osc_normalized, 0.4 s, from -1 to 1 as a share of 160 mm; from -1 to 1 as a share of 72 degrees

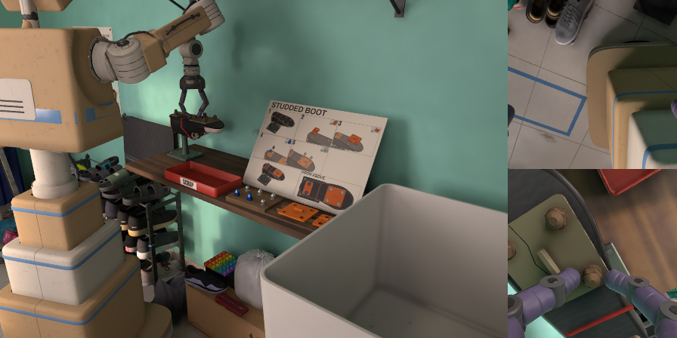R 437 -275 943, 0 0 -100, -53 85 0, 19, tips 0 -18 146, 0 18 147. L 272 218 727, 0 0 -100, 0 -100 0, 126, tips 0 75 146, 0 -74 147. Base. Camera -911 -860 1269, 91 24 -35, 25 -97 0

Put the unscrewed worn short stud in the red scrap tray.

[-0.001, 0.002, -0.002, -0.001, 0.000, -0.686, 0.69, 0.000, 0.000, 0.000, 0.000, 0.000, 0.000, 0.000, 0.000, 0.000, 0.000, 0.000, 0.000, -1.00, 0.000, 0.000, 0.000, 0.000, 0.000, 0.000, 0.000, 0.000, 0.000]
